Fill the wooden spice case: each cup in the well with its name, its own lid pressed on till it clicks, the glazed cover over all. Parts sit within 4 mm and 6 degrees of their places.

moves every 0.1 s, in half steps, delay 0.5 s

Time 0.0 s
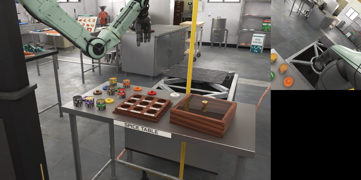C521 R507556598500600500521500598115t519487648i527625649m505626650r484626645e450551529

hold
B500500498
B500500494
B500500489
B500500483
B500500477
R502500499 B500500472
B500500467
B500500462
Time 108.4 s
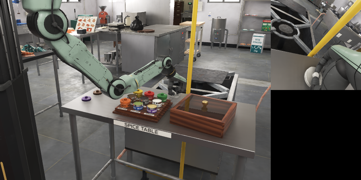C521 R561635587500600500583500555004t522538629i524571631m508552589r487548580e473595512

R482430471
R471432450
R462444433
R457458424
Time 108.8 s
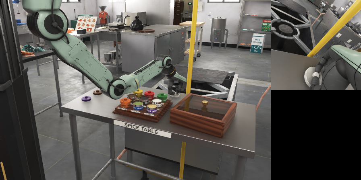C521 R561634586500600500583500555004t522539628i524571630m508552586r487549576e473595512

R453470421
R452474419
R452476419
R452476417
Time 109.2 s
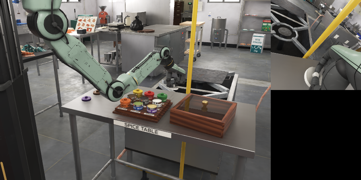C521 R556619579501600501583499555004t523539628i524571631m508552585r487549575e472597510

R450480416
R452486417
R454500419
R456516426
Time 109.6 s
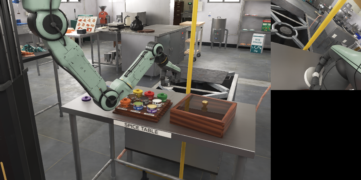C521 R545612561501600501583498555004t523539628i524571631m508552585r487549575e465604501

R472534452
R489540479
R497528495
hold
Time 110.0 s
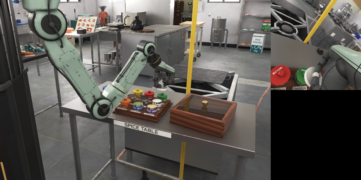C521 R534608543501600501583498555004t523539628i524571631m508552585r487549575e459610492

hold
hold
R497514497499500498500
R494528499498500493500
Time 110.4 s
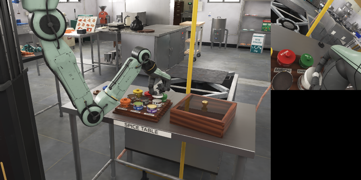C521 R529615535500600500583499555004t523539628i524571631m508552585r487549575e449615484

R496528499498500491500
R498520500500500492500
R500520500500500498500
R500522500501500504500
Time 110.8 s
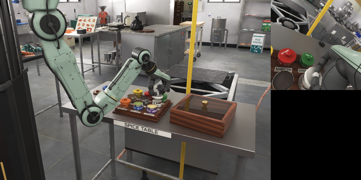C521 R529615535501600500583500555004t523539628i524571631m508552585r487549575e449615485

R500522500502500509500
R500528498502500509500
R500528500499500506500
R498526500
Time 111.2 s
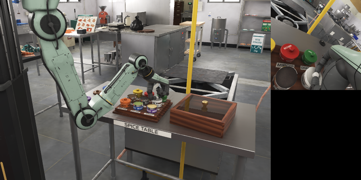C521 R528621535506600499583496555004t523539628i524571631m508552585r487549575e443617482

hold
hold
R498514500t500501501i500499501
R498502500t500500501i500499500
